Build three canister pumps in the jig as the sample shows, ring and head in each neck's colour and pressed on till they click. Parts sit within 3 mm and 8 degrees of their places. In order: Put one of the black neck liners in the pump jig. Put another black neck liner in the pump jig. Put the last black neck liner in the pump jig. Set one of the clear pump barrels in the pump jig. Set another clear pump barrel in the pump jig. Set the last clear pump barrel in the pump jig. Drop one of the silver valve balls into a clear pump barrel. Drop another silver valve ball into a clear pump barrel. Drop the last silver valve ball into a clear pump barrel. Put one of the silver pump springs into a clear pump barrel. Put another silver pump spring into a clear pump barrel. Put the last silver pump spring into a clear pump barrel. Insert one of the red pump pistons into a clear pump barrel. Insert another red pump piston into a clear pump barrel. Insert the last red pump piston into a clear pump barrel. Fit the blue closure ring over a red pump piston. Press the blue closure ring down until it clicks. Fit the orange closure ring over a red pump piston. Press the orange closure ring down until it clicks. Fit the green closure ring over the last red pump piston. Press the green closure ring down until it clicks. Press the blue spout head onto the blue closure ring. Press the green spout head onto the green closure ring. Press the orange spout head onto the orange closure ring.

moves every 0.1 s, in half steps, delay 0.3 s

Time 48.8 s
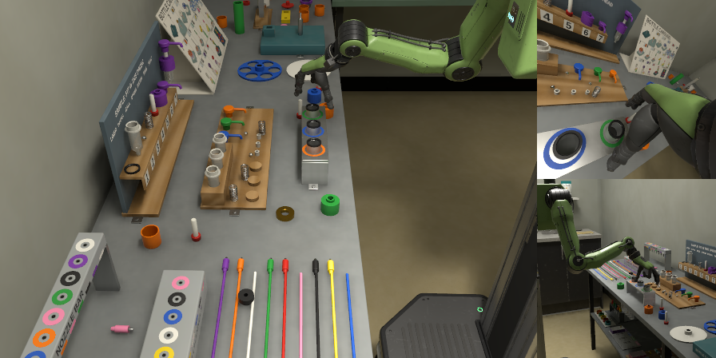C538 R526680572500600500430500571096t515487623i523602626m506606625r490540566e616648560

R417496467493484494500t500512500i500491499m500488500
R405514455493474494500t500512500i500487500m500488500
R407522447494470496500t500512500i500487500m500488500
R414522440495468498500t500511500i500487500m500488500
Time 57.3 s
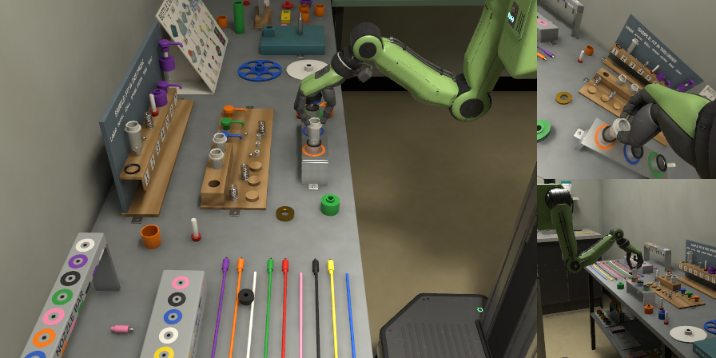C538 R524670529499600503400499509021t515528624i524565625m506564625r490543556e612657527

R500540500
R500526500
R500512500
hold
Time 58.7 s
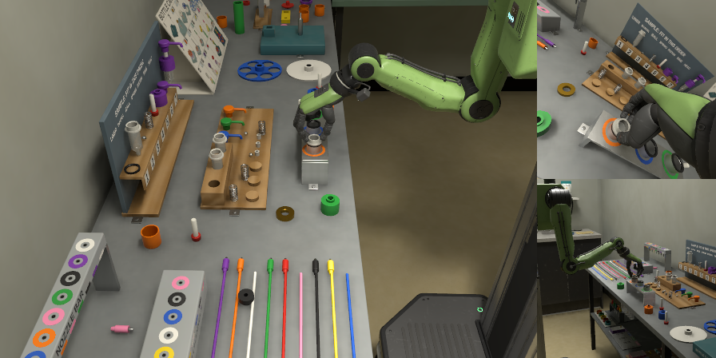C538 R524682529499600503400499508025t515526624i524567625m506565625r490543556e617657527

Rr500499505
Rr500499505
Rr500499504
hold
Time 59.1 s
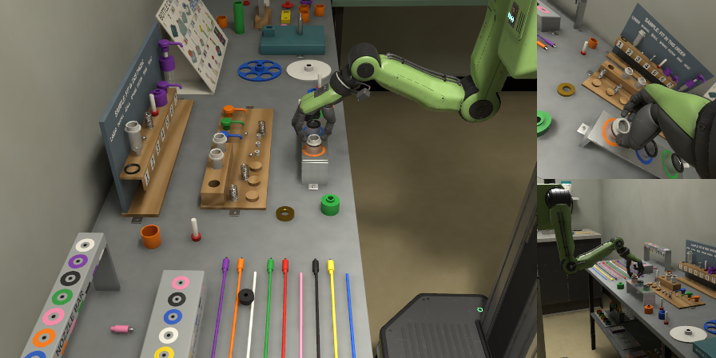C538 R524682529499600503400499508033t515523624i524571625m506571625r490542560e617657527

R497488499
R488466499r500500501
R463460497500498500500t500499500i500502500m500501500
R429472492
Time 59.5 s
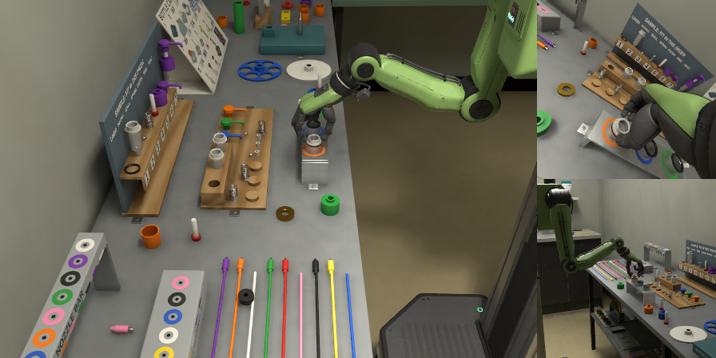C538 R524682529499600503400499508034t515522624i524571625m506571626r490540565e617657527

R404490490497496499500
R395502490497496499500
R395510490498496501500
R397512489498496501500
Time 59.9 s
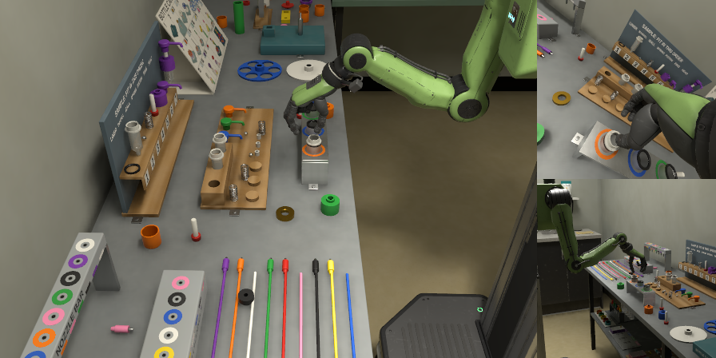C538 R516675528499600503400499507035t515522624i524572625m506572626r490540566e608656526

R397514491
R396514492498498501500
R395514490498498501500
R397514491
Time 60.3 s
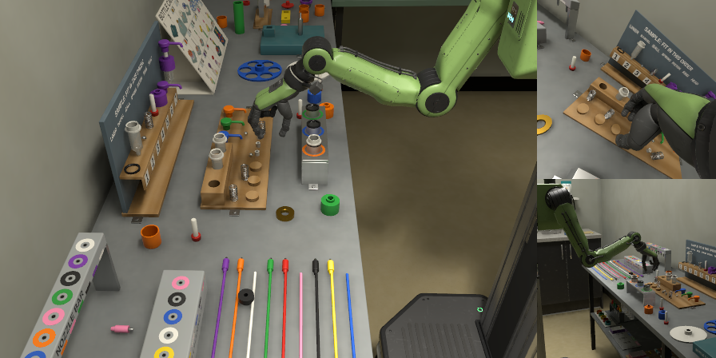C538 R495677526500600502400500505036t515522624i524573625m506572626r490540566e589650524

R409512492499498503500
R427510493
R452506495
hold
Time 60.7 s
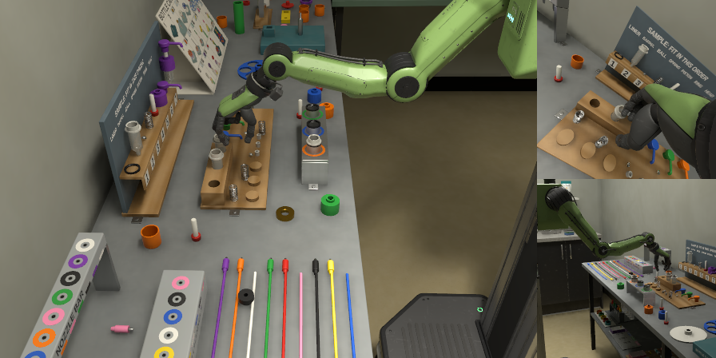C538 R473680524501600500400501503036t515522624i524573625m506572626r490540566e570639523

hold
R501500502
hold
hold
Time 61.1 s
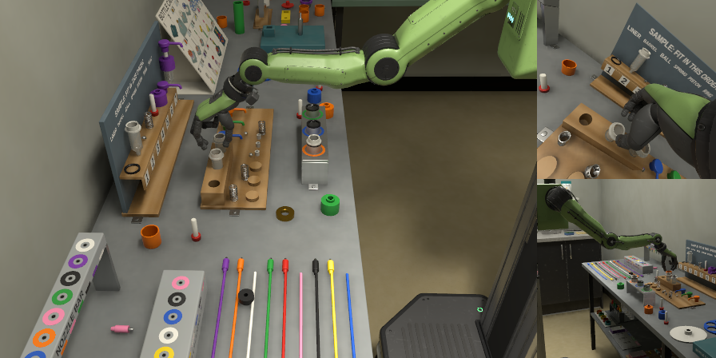C538 R463681523500600500400500502036t515522624i524573625m506572626r490540566e560629523

R500516500
R502528499
R504532500
R502522499
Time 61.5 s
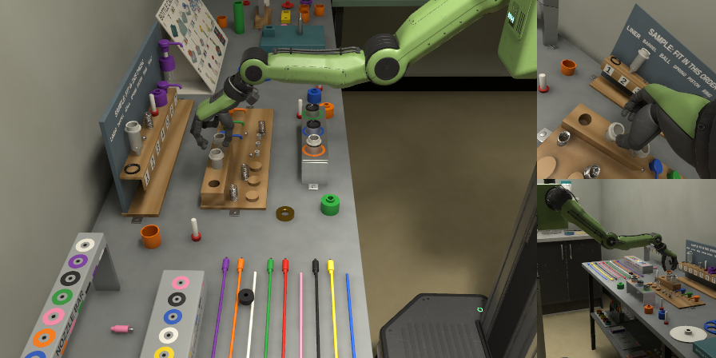C538 R463681523500600500400500502036t515522624i524573625m506572626r490540566e560629523

R500512500
hold
R500500500
Rt500504500i499496500m500495500
